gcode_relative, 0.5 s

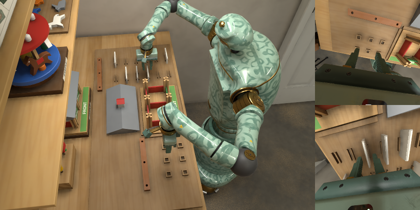R 476 -225 86, 1 1 -100, 100 0 1, 30. L 441 338 205, 1 0 -100, -1 -100 0, 46. Base. Camera 540 874 1193, -7 -60 -80, -99 11 0

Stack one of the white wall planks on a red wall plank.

T1 G91 G1 X-1.2 Y0.6 Z-25.5
